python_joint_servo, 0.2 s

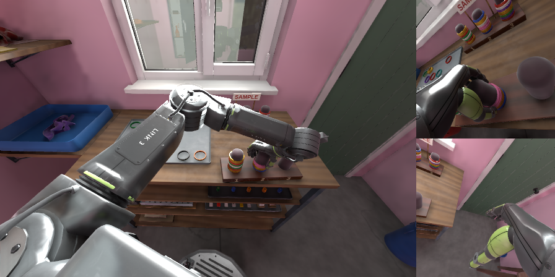R joints 117 69 -74 97 87 -98 26, 450 -385 355, 0 0 -100, 100 0 0, 96, tips 15 -12 123, 21 106 124, 4 106 125, -13 107 122, -28 104 102. L joints 98 -1 -104 83 -111 98 -55, 502 -34 71, 0 0 -100, -76 -65 0, 53, tips 15 -13 124, 22 -81 125, 4 -81 125, -12 -75 122, -28 -77 109. Torso joints 317. Base. Head 23 43. Camera 98 29 511, 67 29 -68, 39 -92 0
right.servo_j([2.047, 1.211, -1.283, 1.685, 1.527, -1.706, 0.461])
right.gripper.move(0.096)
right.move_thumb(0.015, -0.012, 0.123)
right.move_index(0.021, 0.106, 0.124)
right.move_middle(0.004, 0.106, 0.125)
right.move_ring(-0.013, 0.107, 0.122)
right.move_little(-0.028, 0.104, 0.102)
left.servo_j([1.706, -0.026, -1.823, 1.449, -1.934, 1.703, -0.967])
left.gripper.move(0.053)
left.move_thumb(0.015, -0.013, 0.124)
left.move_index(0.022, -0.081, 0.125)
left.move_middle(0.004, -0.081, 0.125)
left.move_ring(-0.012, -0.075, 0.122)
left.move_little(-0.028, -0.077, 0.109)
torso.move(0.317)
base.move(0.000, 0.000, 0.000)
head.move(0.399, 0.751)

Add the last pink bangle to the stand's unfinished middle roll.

right.servo_j([2.047, 1.211, -1.283, 1.684, 1.526, -1.705, 0.461])
left.servo_j([1.707, -0.026, -1.823, 1.446, -1.932, 1.702, -0.971])
left.gripper.move(0.052)
left.move_thumb(0.015, -0.012, 0.125)
left.move_index(0.021, -0.082, 0.126)
left.move_middle(0.003, -0.082, 0.125)
left.move_ring(-0.012, -0.076, 0.122)
left.move_little(-0.028, -0.078, 0.109)
